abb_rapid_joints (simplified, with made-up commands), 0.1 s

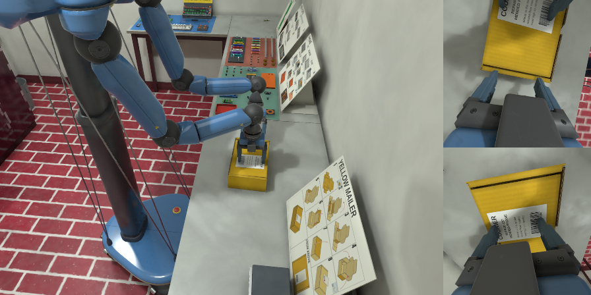R joints -26 15 82 -1 -95 117, 491 -17 884, 3 0 -100, -100 2 -3, 86. L joints 2 9 85 25 -96 -90, 491 134 881, -2 -43 -90, -100 2 1, 80. Torso joints 781. Base. Camera 479 -954 1773, -9 74 -66, 99 11 0
T_ROB_R: MoveAbsJ [-26.1,15.4,81.5,-0.7,-95.3,117.1], v10, fine, tool0;
T_ROB_R: g_MoveTo 85.7;
T_ROB_L: MoveAbsJ [1.9,9.5,85.1,25.3,-96.0,-90.4], v10, fine, tool0;
T_ROB_L: g_MoveTo 80.0;
Set_torso [781.4];
Set_base [0.0,0.0,0.0];

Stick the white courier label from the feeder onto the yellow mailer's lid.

T_ROB_R: MoveAbsJ [-26.1,15.5,81.2,-0.6,-95.1,117.1], v30, fine, tool0;
T_ROB_L: MoveAbsJ [1.6,9.2,84.7,24.8,-94.6,-90.7], v40, fine, tool0;
T_ROB_L: g_MoveTo 80.1;
Set_base [-0.2,0.0,0.0];
